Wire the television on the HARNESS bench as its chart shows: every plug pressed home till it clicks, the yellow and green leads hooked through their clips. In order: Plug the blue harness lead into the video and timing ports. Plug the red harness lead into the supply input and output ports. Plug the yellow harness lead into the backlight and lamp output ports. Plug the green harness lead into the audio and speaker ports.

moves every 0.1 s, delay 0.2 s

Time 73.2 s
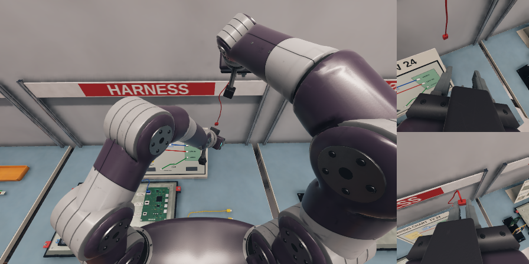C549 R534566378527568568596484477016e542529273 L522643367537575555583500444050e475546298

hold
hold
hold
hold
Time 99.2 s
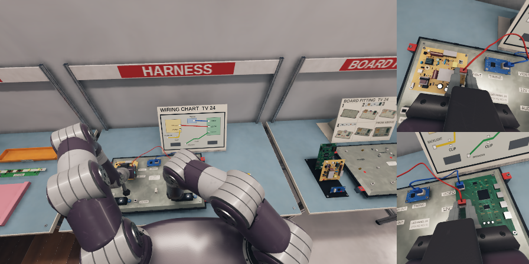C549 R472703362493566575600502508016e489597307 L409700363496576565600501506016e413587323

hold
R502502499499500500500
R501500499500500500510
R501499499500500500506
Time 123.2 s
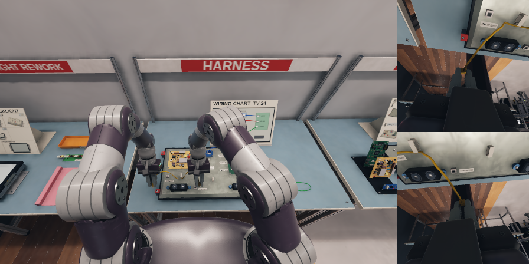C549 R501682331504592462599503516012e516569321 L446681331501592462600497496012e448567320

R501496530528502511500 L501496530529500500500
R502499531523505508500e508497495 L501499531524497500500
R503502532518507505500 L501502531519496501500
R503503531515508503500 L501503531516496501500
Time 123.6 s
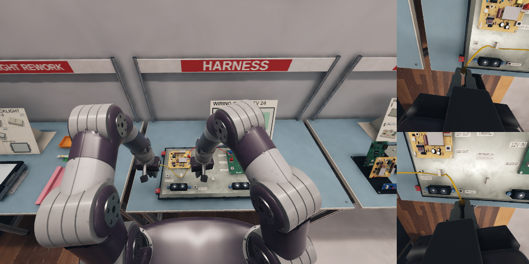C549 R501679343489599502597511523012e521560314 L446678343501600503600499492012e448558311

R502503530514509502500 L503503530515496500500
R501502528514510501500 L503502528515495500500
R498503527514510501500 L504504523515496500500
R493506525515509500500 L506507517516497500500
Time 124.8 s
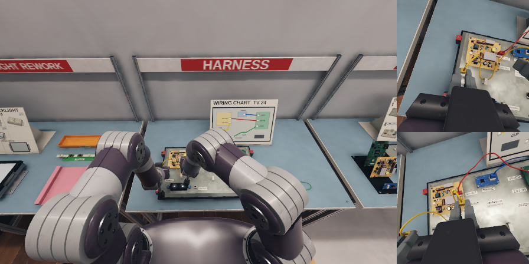C549 R489687370497575566600503502012e507580310 L454689355497575566600501503012e455577307

R498513499 L502513497
R500509498500500500500 L501508498
R501505498 L501505498
R501504498 L501504498
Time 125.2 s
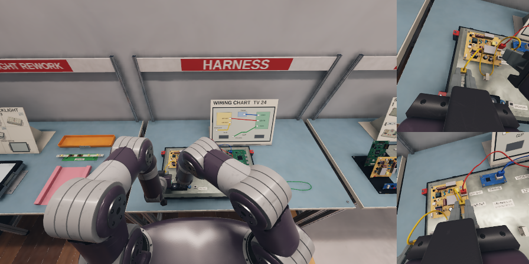C549 R485694370499570571600500501012e502589310 L456696352499571570600500502012e457586311

R501503499 L501503499
R500502499 L501502499
hold
hold
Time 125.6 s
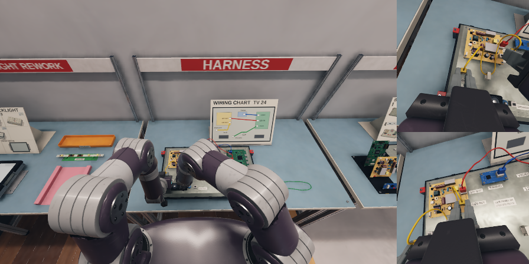C549 R485696370499570571600500501012e502590310 L456699352499571570600500502012e457588312

R501499499
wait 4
R502503501 L501503501
R503507503 L502506502
R504509504501499500500 L502508502501501500500
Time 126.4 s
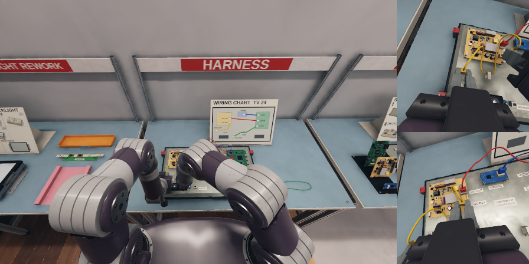C549 R485696370499570571600500501012e501591310 L456699352499571570600500502012e457589312

R504509503 L502508501
R503506502 L501506501
R501504500 L501503500
R500502500500498500500 L500502499500499500500
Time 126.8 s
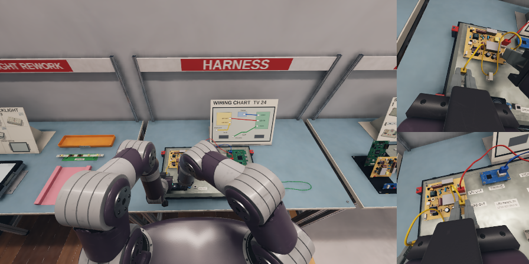C549 R486700371498570572600500502012e502594312 L456702353499571571600500501012e457592313

R499502499 L500502499499498500500
R500502499499501500500 L500502498499501500500
R501502498499504500500 L501502497499503500500
R502502498500501500500 L501502497500501500500
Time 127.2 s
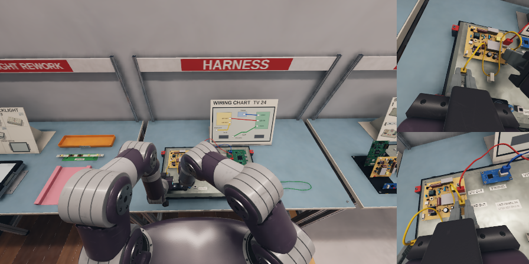C549 R486702372497570572600500504012e502596313 L456704354499570571600500502012e457594314

R503503498500496500500 L502502497499497500500
R503503498499498500500 L502503498499499500500
R503504499499503499500 L502503498498503500500
R502504498 L500504498498502500500
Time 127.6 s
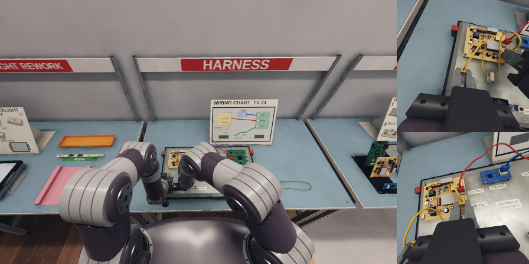C549 R486702372497569572600500503012e503596313 L457704354499570572600500502012e458594314

R501505498499500500500 L500505498
R502505498498498500500
R502504498
hold
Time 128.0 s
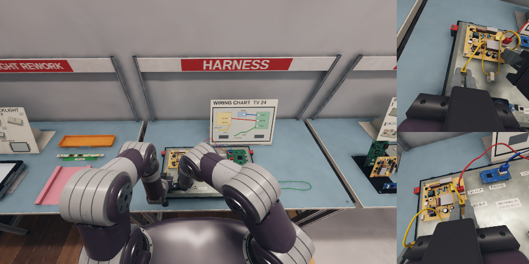C549 R486702372499569573600500501012e501597313 L457704354500570572600500500012e457595314

hold
R502506498 L500506497
R502507498 L500507497
R502508498 L500508497498499500500
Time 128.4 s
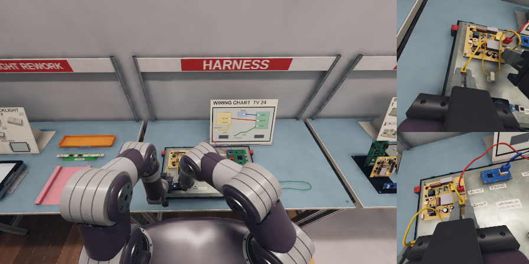C549 R486702372498569572600500502012e502597313 L457704354500570572600500500012e457595314

R502509498 L500507497
hold
hold
R502504498 L501504498
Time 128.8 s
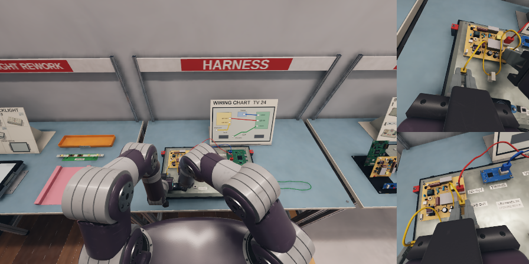C549 R486703372498569573600500502012e501598313 L456705354499569572600500501012e457596315

R501502498 L501502498
R501501499 L501500498
R501499499 L501499498
L501498498
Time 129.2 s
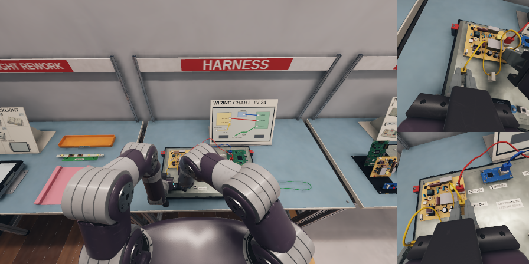C549 R486703372499569572600500502012e502598313 L457705354499570572600500501012e458596314

R501498499
hold
hold
R501498498501500500510 L501498498500500500510
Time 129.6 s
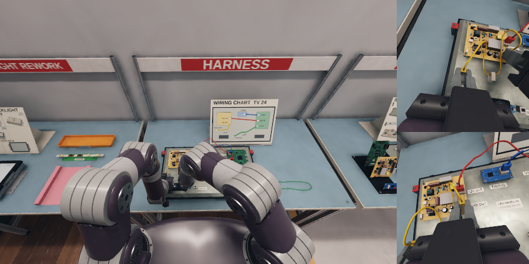C549 R486703372499570571600500502012e502597312 L457705353499571571600500501012e458595314

hold
R501499498
hold
hold
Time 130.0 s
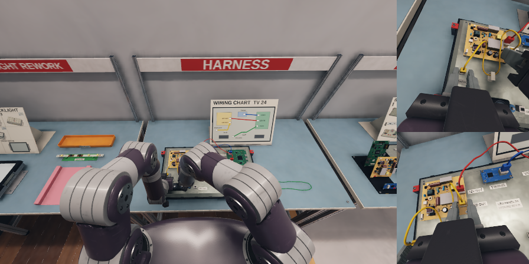C549 R486703372499570571600500503022e502597312 L457705353499571570600500501022e458595314

R500499499 L500499499
R500496496 L500496496
R501493492 L501493493
R502490489e500496496 L501490490e501492501
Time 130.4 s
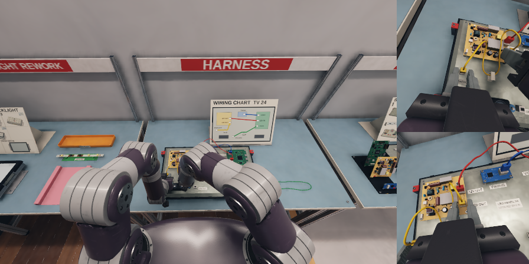C549 R486703372499570571600500502022e502597312 L457705353499571570600500501022e457595314

R501487487 L501487487
R501485487 L501487488
R502485491 L500491492
R506479494 L499489496
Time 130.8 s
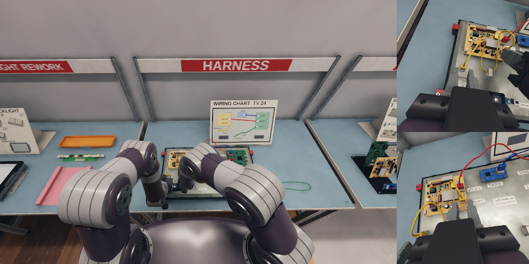C549 R486701368498570572600500502022e502594310 L457702349499571570600500501022e458592313

R512471493 L499486497500500501500
R523464492501500499506 L497483497498501502506
R536461493501500498500 L496480496496501504500
R547462494502500498511 L494478497496500505512
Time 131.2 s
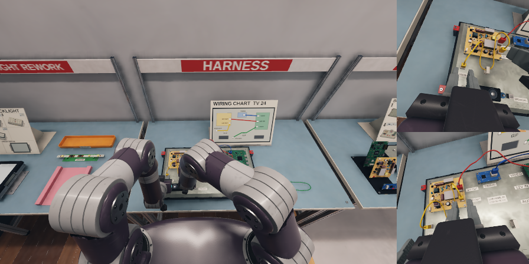C549 R489692364498570571600500503022e504585307 L456698347499571570600500501022e458588312

R554466496502500498500 L493476498496500505500
R556470496502500497510 L491474500497501505510
R557472496501500496500 L490471501498501506500
R554475493499499497500 L492464504501503507500
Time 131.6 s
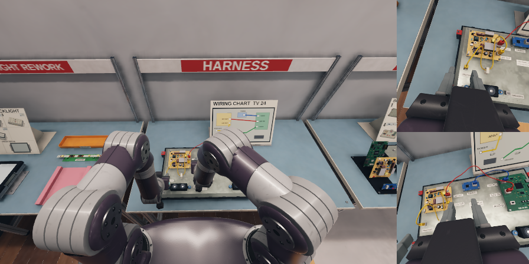C549 R506676362499568573600498504039e517570304 L453689346495575566600506500039e456576309

R550477487495497499500 L496453509506505507500
R542481484493499501500 L504453512507503502500
R535485485491502504500 L513463512503499493500
R525490491494504504500 L515475510499496488500
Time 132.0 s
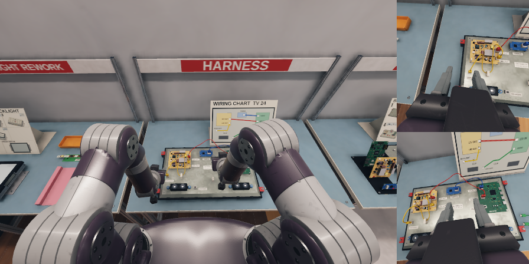C549 R528666358498570571600495507049e534558299 L450673348492573568599515495049e454562301

R517493496499505502500 L509483508497496489500
R510496500502505500500 L503490506497497493500
L500495503
R501499500
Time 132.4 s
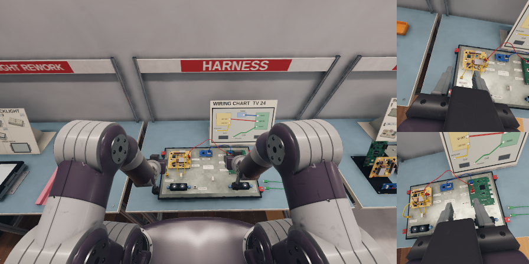C549 R538661354497575566600501504049e542552293 L455662353499573568600503499049e454553294

hold
hold
B501498497
R500499499 B504492490
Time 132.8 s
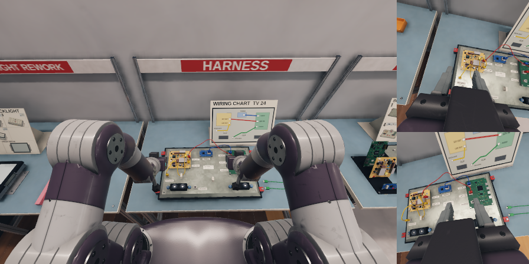C549 R540660355499574567600500501049e543552293 L455661354500574567600500500049e454552293

B509484479
B514475467
B518466455
B520459446
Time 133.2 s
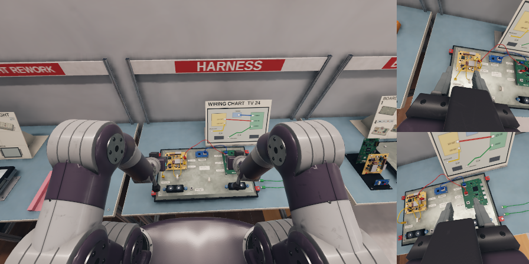C548 R541660355500574567600500501049e543552294 L456660354500574568600500500049e454552293

B523452437
B526446430
B528442424
B528440421
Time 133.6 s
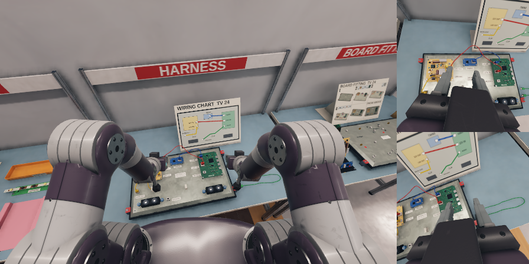C549 R540660354499574567600500501049e540552292 L455661354500574567600500500049e451552290

B529439420
B530438419
B529439421
B527441424
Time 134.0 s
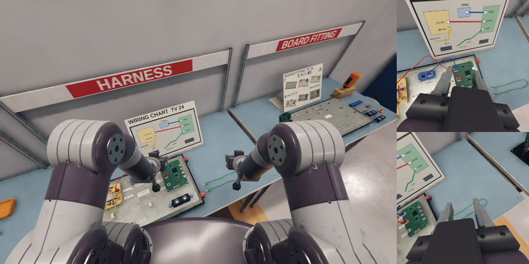C549 R540660354499574567600500501049e538552291 L455661353500574567600500500049e449552289

B525446430
B524452437
B521459445
L497499498500500499500 B517466455
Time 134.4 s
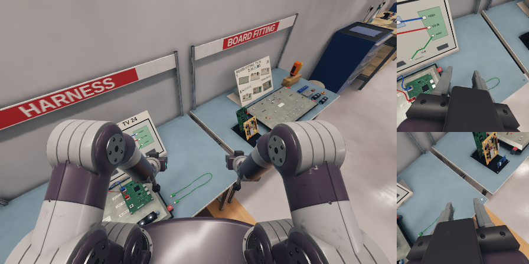C549 R540661354499574567600500501049e538552291 L455661353499574567600501500049e449552289

B513474466
L497499498 B509483477
B504493490
hold
